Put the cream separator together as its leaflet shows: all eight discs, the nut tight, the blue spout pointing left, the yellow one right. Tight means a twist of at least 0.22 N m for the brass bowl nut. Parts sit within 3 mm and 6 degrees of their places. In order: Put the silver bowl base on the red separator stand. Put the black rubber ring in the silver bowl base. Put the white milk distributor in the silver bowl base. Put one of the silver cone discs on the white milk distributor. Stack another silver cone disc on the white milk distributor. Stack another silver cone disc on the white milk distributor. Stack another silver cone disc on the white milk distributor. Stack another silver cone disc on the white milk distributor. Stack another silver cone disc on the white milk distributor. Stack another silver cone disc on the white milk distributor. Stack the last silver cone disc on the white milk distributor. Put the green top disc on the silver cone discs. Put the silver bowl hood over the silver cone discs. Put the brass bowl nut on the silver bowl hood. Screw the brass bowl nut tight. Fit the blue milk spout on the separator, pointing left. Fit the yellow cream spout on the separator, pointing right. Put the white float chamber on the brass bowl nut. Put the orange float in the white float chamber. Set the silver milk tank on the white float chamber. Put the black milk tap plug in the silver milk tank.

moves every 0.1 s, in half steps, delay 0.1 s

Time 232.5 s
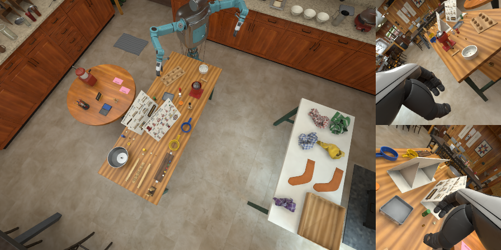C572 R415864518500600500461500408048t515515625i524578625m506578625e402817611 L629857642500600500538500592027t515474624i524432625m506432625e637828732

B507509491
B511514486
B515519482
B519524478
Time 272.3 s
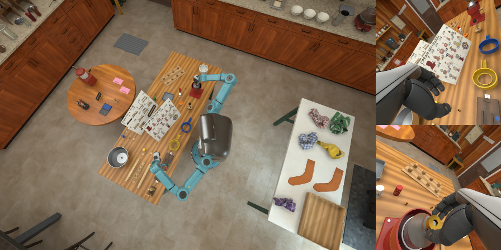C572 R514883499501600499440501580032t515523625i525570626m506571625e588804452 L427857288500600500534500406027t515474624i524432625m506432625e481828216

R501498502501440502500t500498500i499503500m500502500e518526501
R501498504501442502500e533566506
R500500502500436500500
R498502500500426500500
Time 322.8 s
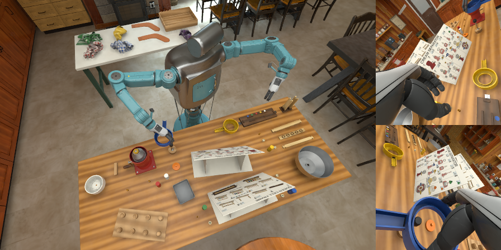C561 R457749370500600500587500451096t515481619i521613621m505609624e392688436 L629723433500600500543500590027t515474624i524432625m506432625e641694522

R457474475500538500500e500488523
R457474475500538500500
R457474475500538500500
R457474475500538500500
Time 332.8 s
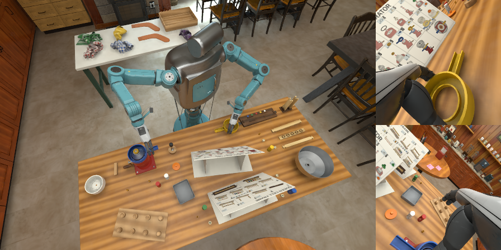C561 R443723350500600500534500406096t515473614i521621615m504622616e395678433 L581800420499600500531500595096t515524616i521388621m504390623e632730497

Lm500502501
Lt500494502i499507503
Li499509504m500503501
Lt499494502i499510504
hold
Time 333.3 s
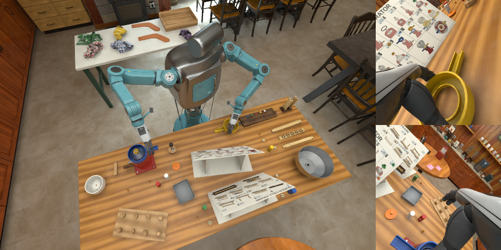C561 R443723350500600500534500406096t515473614i521621615m504622616e395678433 L581800420499600500531500595096t516520618i521387621m504391624e633730497

Lt499492502i500513504m500504500
L497492495500498500500
L492476486500494500500t500490503i500514504m500505500
L483452475500490500500
L473430467502486499500
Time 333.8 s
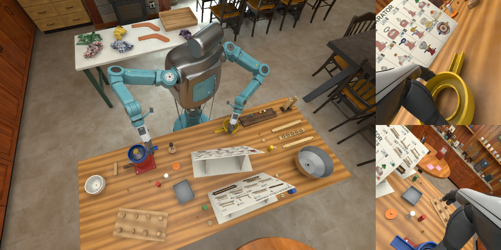C561 R443723350500600500534500406096t515473614i521621615m504622616e395678433 L580797418499600500529501596096t516519619i522388621m504391623e632730496

L469416460502484499500
L467412457500482500500t498492502m500506501
L467412457500482500500e486470438
L468412459500482500500e482464436
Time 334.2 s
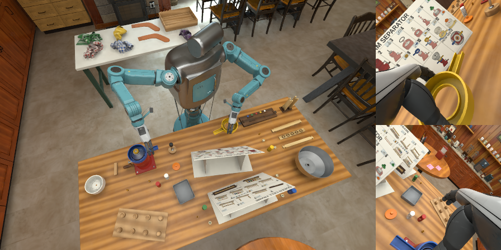C561 R443723350500600500534500406096t515473614i521621615m504622616e395678433 L574780410499600500517500599096t516518619i522388621m504390623e630727487

L468412459500482500500e478464436
L467412457500482500500e472462435
L467412457500482500500e470458434
L468412459499482498500e464456436
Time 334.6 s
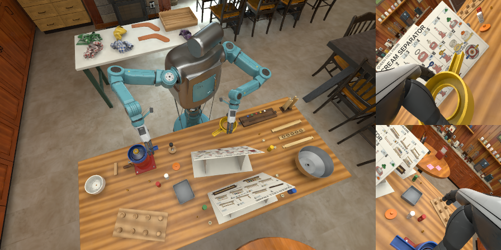C561 R443723350500600500534500406096t515473614i521621615m504622616e395678433 L567761401499600500503500600096t516518619i522388621m504390623e626719473

L466412460499482498500e461452439
L468412459500482500500e456448442
L467412457498482501500e454446446
L467412457498482501500t498493502i498513505m501507502
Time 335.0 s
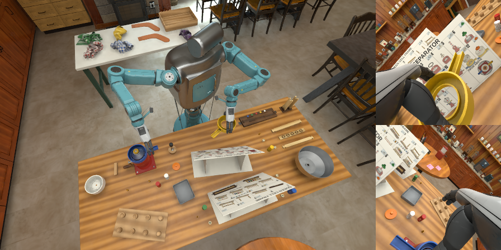C561 R443723350500600500534500406096t515473614i521621615m504622616e395678433 L560743392500600500490500599096t516518619i522388621m504390623e618709460

L470420462500484500500
L475434471500486500500
L484458481499490498500
L495480491
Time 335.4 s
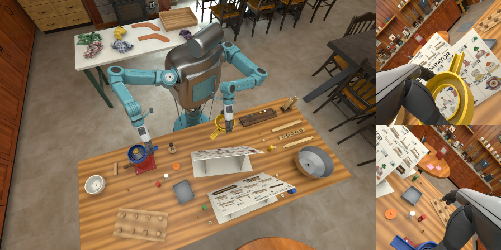C561 R443723350500600500534500406096t515473614i521621615m504622616e395678433 L554727385500600500479500598096t515519619i521387621m504390623e607699451

hold
hold
L500500500
Li499515505m501506501
B500494495
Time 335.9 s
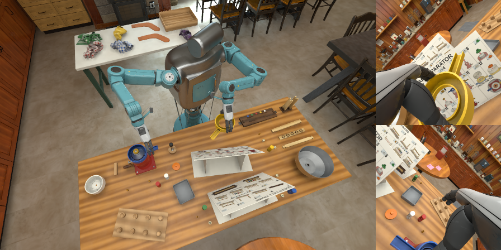C561 R443723350500600500534500406096t515473614i521621615m504622616e395678433 L554726384500600500478500597096t515519619i521387621m504390624e606697450

B500484486
B500473476
B500463466
B500453458
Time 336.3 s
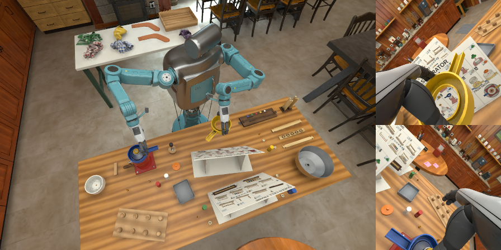C561 R433723349500600500531500405096t515473614i521621615m504622616e388678434 L545726379500600500482500598096t515519619i521387621m505390623e599697443

B499446451
L496500498500500500500 B498440446
B498436443
B498434441
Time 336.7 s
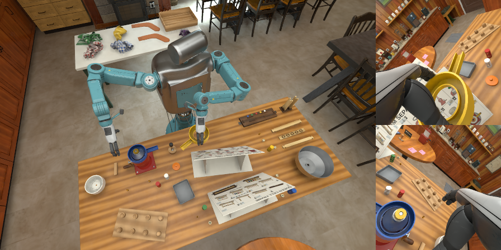C561 R393723349500600500516500401096t515473614i521621615m504622616e361678440 L508726363500600500496500600096t515519619i521387621m505390623e571697418

B498435441
B498437443
B498441446
B499446451
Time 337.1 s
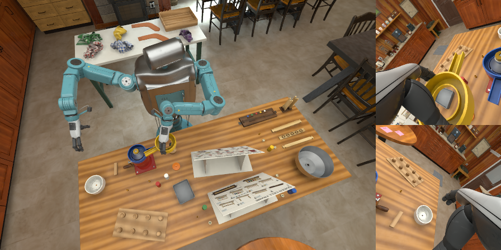C561 R344723357500600500499500400096t515473614i521621615m504622616e329678452 L460726350500600500514500599096t515519619i521387621m505390623e532697393

B499454458
B500463466
B500473475
L505498501 B500483485
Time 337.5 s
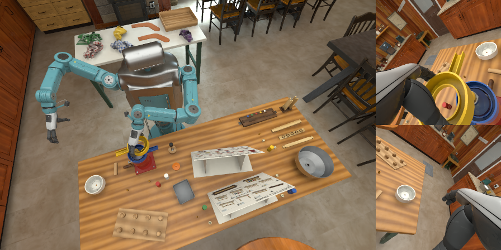C561 R309723369501600500485500401096t515473614i521621615m504622616e308678465 L423726346500600500527500596096t515519619i521387621m505390623e501697380

B500493494
hold
hold
hold
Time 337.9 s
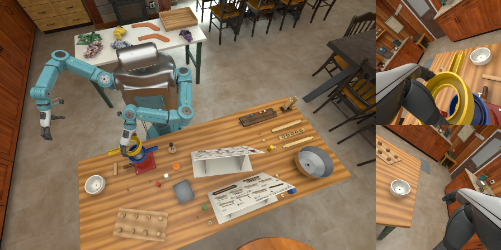C561 R302723372501600500483500402096t515473614i521621615m504622616e303678468 L416726346500600500530500596096t515519619i521387621m505390623e494697378

Lt498493502m500506501
hold
hold
L500504500
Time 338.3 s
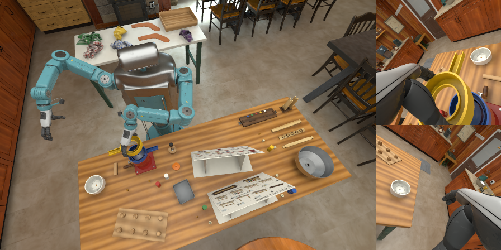C561 R303723372500600500483500402096t515473614i521621615m504622616e303678468 L416726346500600500530500596096t515519619i521387621m504390624e494697378

L502526499
L503550501
L504562500
L504558500t500493502
